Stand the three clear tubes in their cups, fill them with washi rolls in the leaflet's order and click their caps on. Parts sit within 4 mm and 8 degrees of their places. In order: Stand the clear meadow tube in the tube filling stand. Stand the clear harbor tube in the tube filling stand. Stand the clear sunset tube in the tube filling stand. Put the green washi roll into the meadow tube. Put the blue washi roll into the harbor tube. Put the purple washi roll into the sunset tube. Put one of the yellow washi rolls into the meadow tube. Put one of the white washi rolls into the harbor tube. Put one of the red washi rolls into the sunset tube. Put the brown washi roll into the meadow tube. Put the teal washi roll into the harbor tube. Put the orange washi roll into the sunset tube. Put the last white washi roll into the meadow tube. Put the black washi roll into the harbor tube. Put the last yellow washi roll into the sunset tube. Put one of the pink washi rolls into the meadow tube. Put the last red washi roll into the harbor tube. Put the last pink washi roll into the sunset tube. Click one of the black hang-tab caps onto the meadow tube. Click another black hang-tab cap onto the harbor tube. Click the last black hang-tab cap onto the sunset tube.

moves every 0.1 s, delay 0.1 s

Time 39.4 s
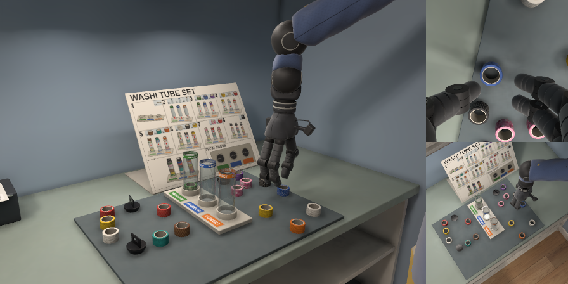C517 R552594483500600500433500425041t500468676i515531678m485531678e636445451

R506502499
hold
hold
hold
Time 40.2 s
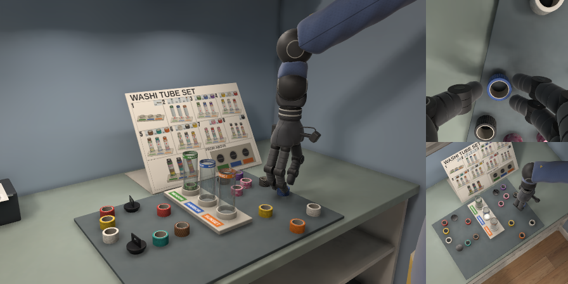C517 R553599483500600500433500426032t500472676i515526678m485526678e637450451

R499504498t500504500i500495500m500495500
Rt500504500i500495500m500495500e505510499
Rt500499500i500499500m500499500
R499498498t500503499i500498499m500497499
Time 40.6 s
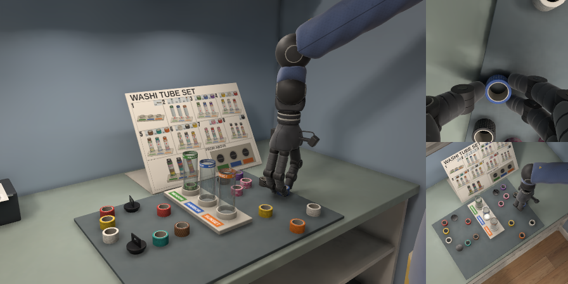C517 R553600483500600500433500426027t500474677i515523678m485523679e637452451

R493494496500498500500t500508497i500496498m500495497
R485488494500497500500t500511497i500494498m500493498
R476478491501495500500
R470470489501492500500i500494498m500493498
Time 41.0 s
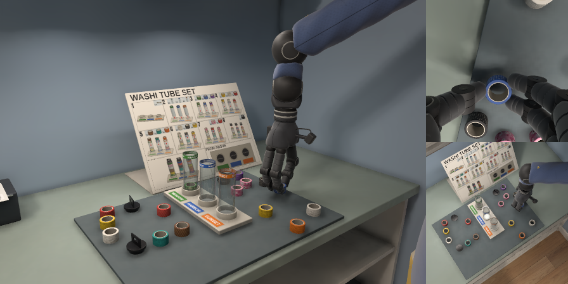C517 R548596481500600500436500423024t500476676i515522678m485522678e634450452

R468464488500490500500i500493498m500492497
R469463487499490500500
R470463488500490500500
R468465487500490500500
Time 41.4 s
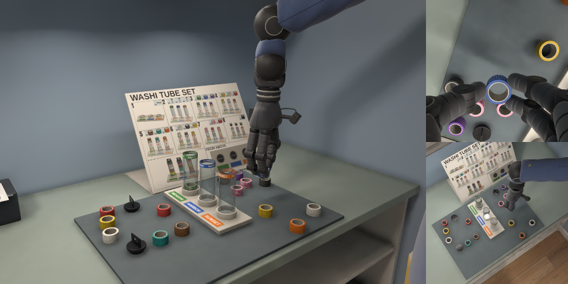C517 R534580475499600501448500414024t500476676i515522678m485522678e627441452

R466466487500490500500e473479499
R465469486499490499500
R461473485500490499500
R458480484500490500500
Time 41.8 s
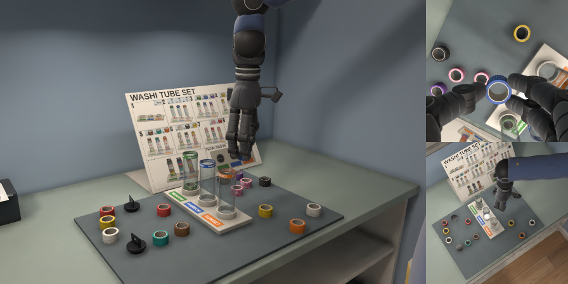C517 R521569470500600500460500408024t500476676i515522678m485522678e618434451

R458490483500490500500
R460498484500490500500e461500497
R469503487500492500500
R478504491500493500500
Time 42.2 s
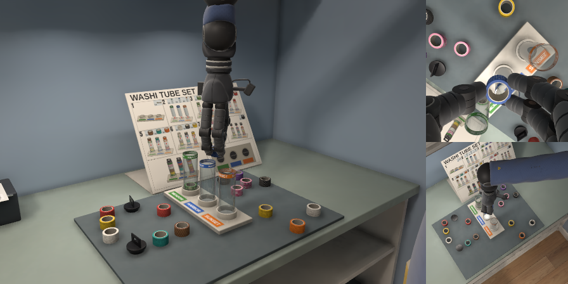C517 R503566463500600500475500403024t500476676i515522678m485522678e600432449

R490502495
R497500497
hold
hold
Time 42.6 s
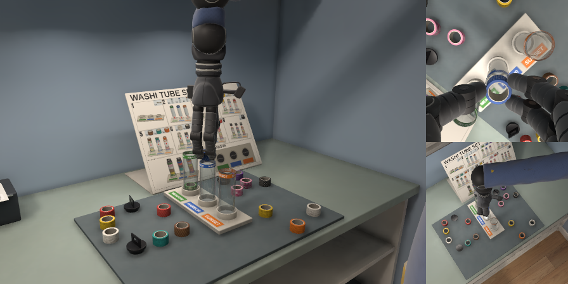C517 R501567462500600500479500402024t500476676i515522678m485522678e597432448

R499499499
R499501498
R499503498
R499503498
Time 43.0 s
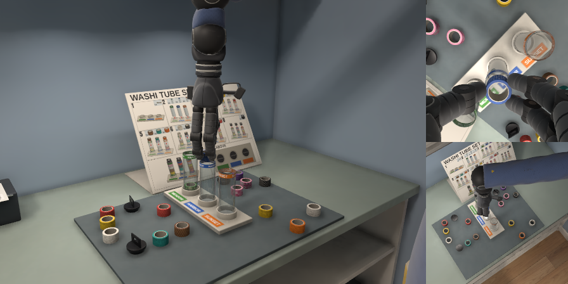C517 R500568462500600500479500402024t500476676i515522678m485522678e597433448

R500502499
R500501499
R500501499
hold
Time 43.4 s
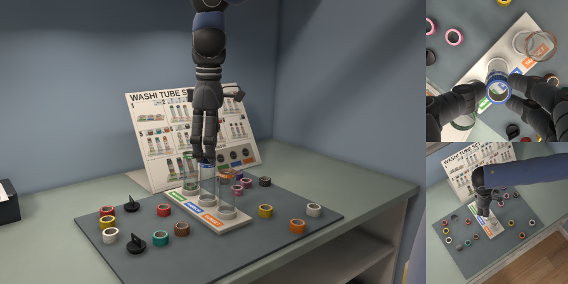C517 R500569462500600500479500402024t500476676i515522678m485522678e597434448

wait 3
R499499498t500507498i500495499m500495499
R499500499t500502500i500498500m500498500
Rt500499500i500501500m500501500
Rt500498500i500502500m500502500
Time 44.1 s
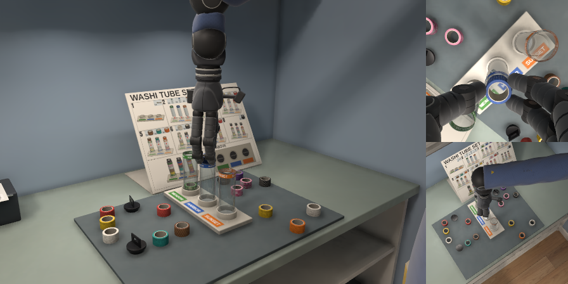C517 R500570462500600500478500402025t500475677i515523678m485522678e597434449

Rt500497499i500503499m500503499
Rt500496500i500504500m500504500
Rt500494500i500506500m500507500
Rt500496500
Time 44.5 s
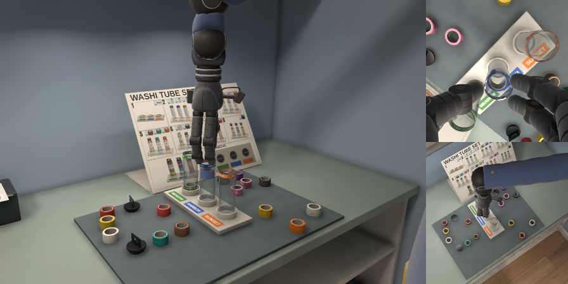C517 R500570462500600500479500402033t500471676i515526678m485526678e597434449

Ri500504500
R502495503500498500500
R506489510500497500500
R512488521500495500500e507492501
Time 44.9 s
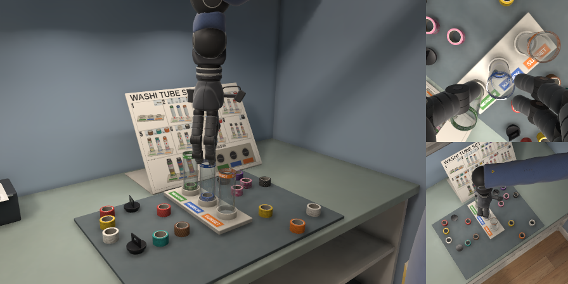C517 R501568464500600500481500402041t500468676i515531678m485531678e598433449

R517492532500491500500e507493501
R520502540500489500500e505500501
R521513541500488500500e502508501
R521519541501488500500e501514502
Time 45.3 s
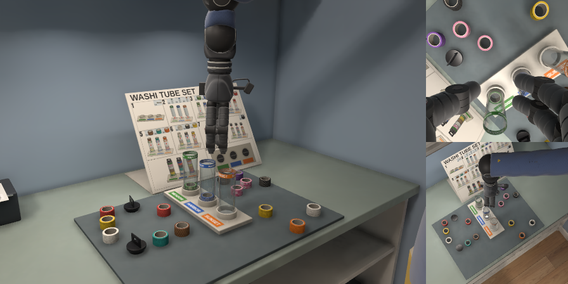C517 R508568478500600499494499400041t500468676i515531678m485531678e600431449

R520523538501488500500e501524503
R519527536501487500500e503533504
R519530535501487500500e499534503
R517531533501488500500e495536502
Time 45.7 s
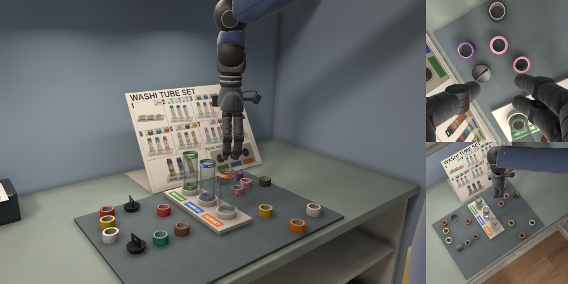C517 R517581498500600499515499401041t500468676i515531678m485531678e601442450

R516532530501488500500e492535501
R513526524502489500500
R509519517502490500500
R504510508501493500500e493517498
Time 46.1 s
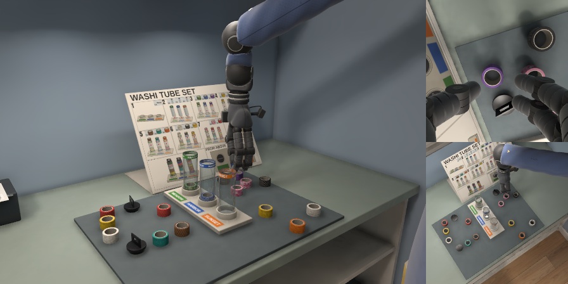C517 R523593510500600499531499405041t500468676i515531678m485531678e598452450

hold
R500500499
hold
Rm500499500
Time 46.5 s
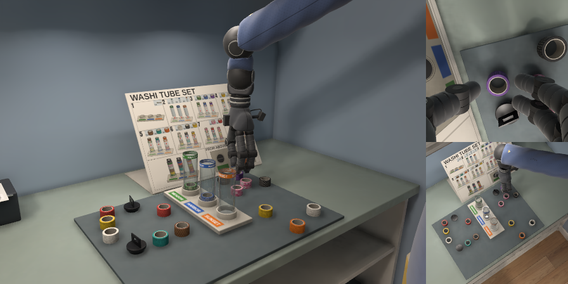C517 R523595510500600499534499406041t500468676i515531678m485531678e598454450

R499502498t500504500i500496500m500495500
R499509498501500500500
R499512498t500504500i500496500m500495500
R500510499t500504500i500496500m500495500
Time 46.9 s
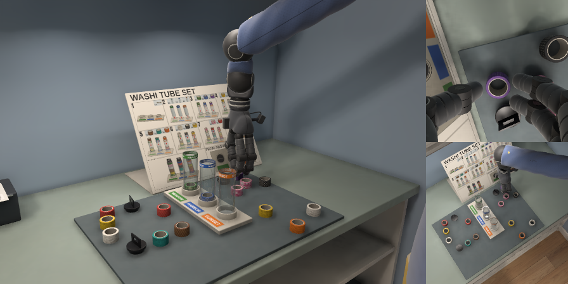C517 R523598510500600500534500406034t500471676i515528678m485527678e598456450

R500506499t500504500i500496500m500495500
Rt500504500i500496500m500495500
Rt500499500i500496500m500499500
Rt500502499i500499499m500498499
R499492496500501500500t500506498i500497499m500496498
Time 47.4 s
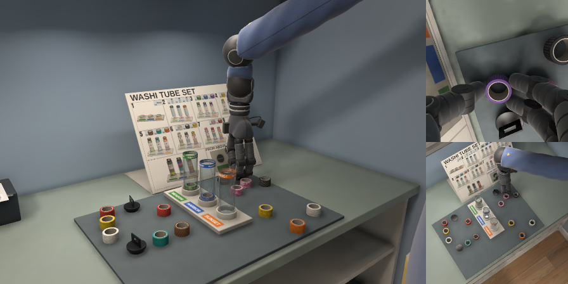C517 R523600510500600500534500406027t500473677i515524678m485523678e597458450

R498483492500502500500t500509497i500496498m500494498
R497471485500503500500t500507498i500497499m500496499
R495462476500505500500i500496499m500495499
R494456469500506500500
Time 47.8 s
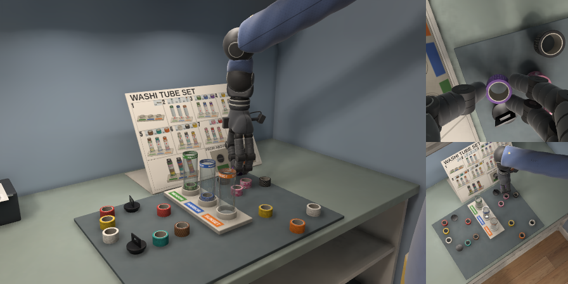C517 R522594507500600500532500405025t500476676i515524677m485522678e601454450

R493457464499507500500t500507498i500495499m500494498
R492461460499507500500t500508498i500494499m500493498
R490465456499507500500i500494498e508480499
R490472453499507499500i500493498m500492498e505483499
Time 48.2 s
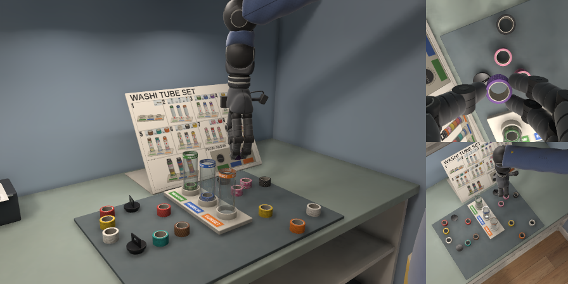C517 R520576493499600501522501402024t500476676i515524678m485522678e610443451

R489476450499507499500
R489482447499507500500
R489488446499507500500
R489494447498507499500
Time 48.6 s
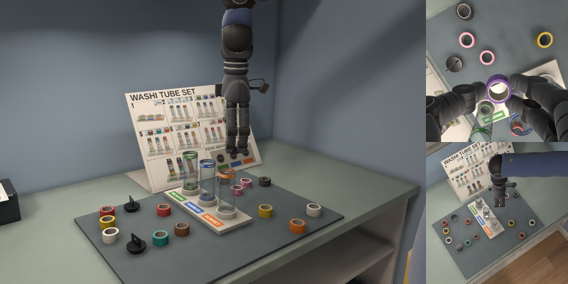C517 R516566472499600502512502401024t500476676i515523678m485521678e614436451

R489499448498507499500
R490503456499506500500e491505500
R493504467499506500500
R496503481
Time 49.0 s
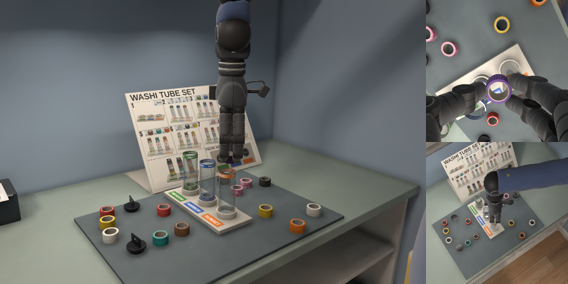C517 R512566449500600501500501400024t500476676i515523678m485521678e611438451

R498501492
hold
hold
hold
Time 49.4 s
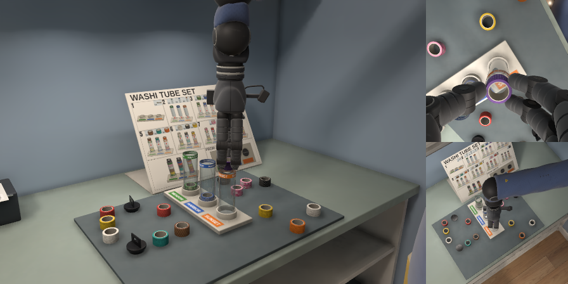C517 R512567446500600500498500400024t500476676i515523678m485521678e611438451

R499499498
R499501498
R499502498
R499503498
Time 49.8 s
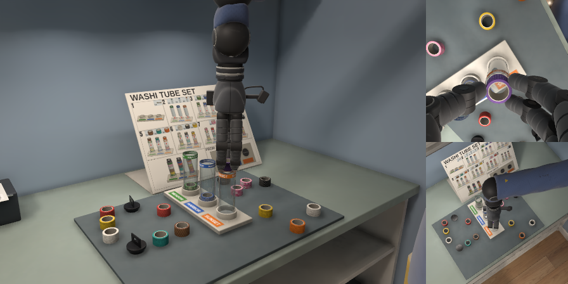C517 R512568446500600500498500400024t500476676i515523678m485521678e611439451

R500502499
R500502499
hold
R499500498
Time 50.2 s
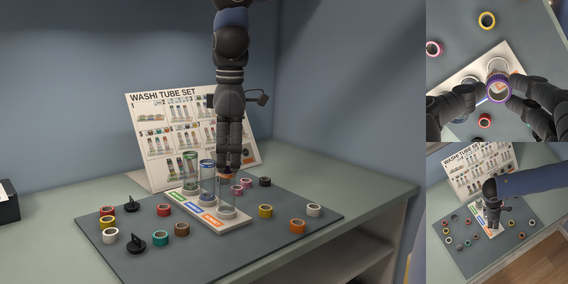C517 R512569446500600500498500400024t500476676i515523678m485521678e611440451

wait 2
Rm500494498
R500499499t500504499i500497499m500497499
Rt500499500i500501500m500501500
Rt500498500i500502500m500502500
Rt500497500i500503500m500503500
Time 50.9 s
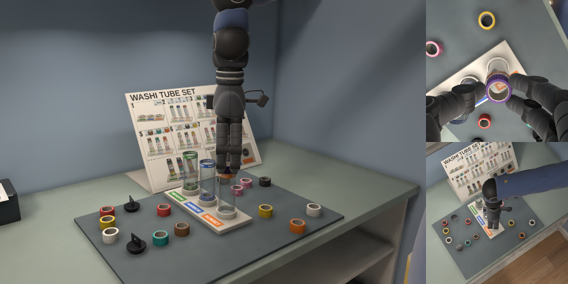C517 R512570446500600500498500400027t500474676i515524678m485523678e610440451

Rt500497500i500504500m500504500
Rt500494500i500506500m500507500
Rt500496500i500504500m500506500
Rt500497500
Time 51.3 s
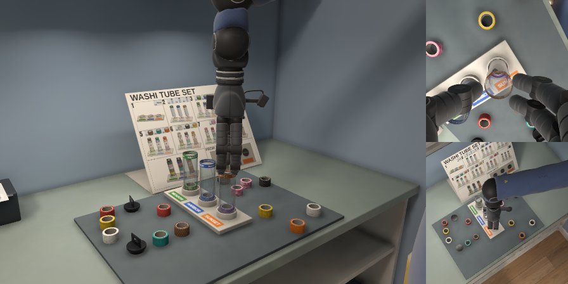C517 R512570446500600500498500400037t500469676i515529678m485528678e610440451

R500498498500501500500i500501500
R506494500500502500500
R513489502500503500500
R525487504500506500500
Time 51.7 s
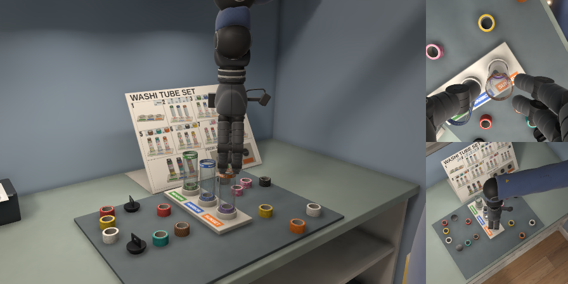C517 R514567447500600500496500400040t500468676i515531678m485531678e614439451

R535492506500509500500
R536506508500510500500e532506499
R532522507500511499500e525514500
R524534505500511499500e518522501
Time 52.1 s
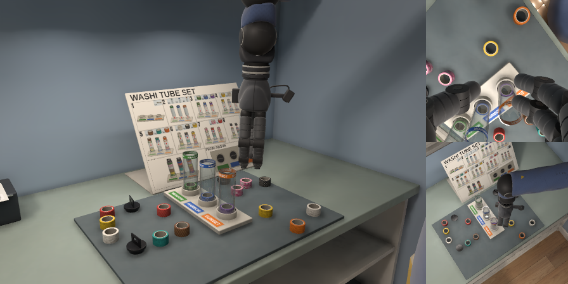C517 R527569450500600500484500401040t500468676i515531678m485531678e625439451

R518540503500511500500e511528500
R513542501500511500500e508529501
R510539501501511500500
R507529501501510500500
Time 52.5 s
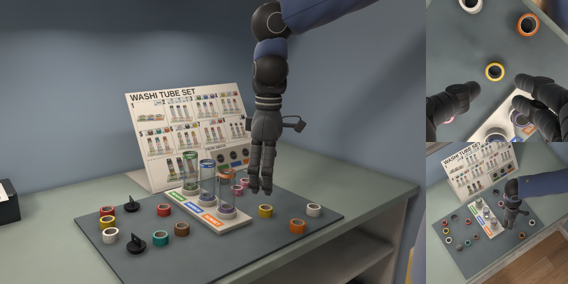C517 R535586452500600499467500406040t500468676i515531678m485531678e630449452

R504522499500509500500
R501510499
R500503498501502500500
hold
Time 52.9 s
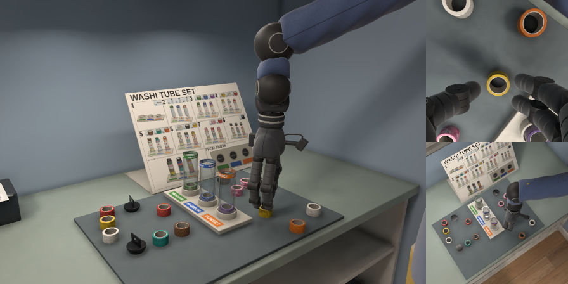C517 R537594453500600500458500409040t500468676i515531678m485531678e631457452

hold
hold
hold
R500505499t500505500i500496500m500495500
R500511499
